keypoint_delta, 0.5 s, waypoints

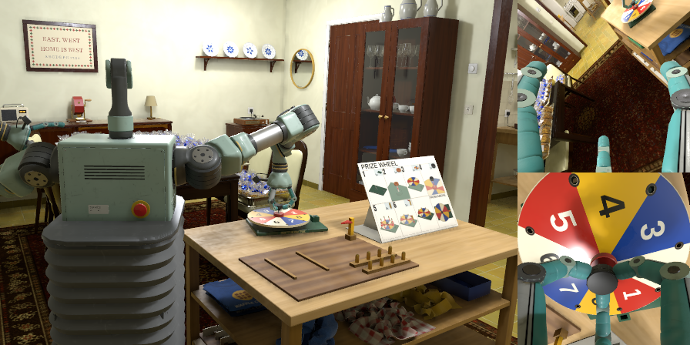R 86 497 1695, 0 100 0, 54 0 84, 27, tips 0 -24 132, 19 9 131, -18 9 132. L -718 255 1607, 82 35 46, 41 21 -89, 142, tips 0 82 147, 71 -41 147, -71 -41 147. Base. Camera 572, 0 20 98, 100 -2 0

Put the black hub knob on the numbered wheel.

R498507500509500512492500487t500508496i491494494m509493494 L500500500 B500500500
